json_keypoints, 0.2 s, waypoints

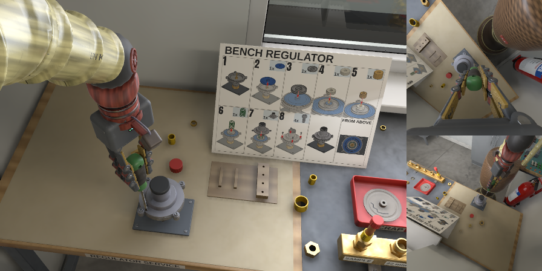R 396 -26 268, -3 -5 -100, -75 66 -1, 30. Camera -37 -179 950, 61 4 -79, 7 -100 1
{"arm": {"points": [399.9, -20.7, 387.6, 415.3, -42.7, 267.9, 377.4, -9.5, 267.6]}}

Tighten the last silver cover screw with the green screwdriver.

{"arm": {"points": [424.0, 3.6, 388.1, 443.7, -6.0, 268.3, 403.1, 2.0, 268.2]}}
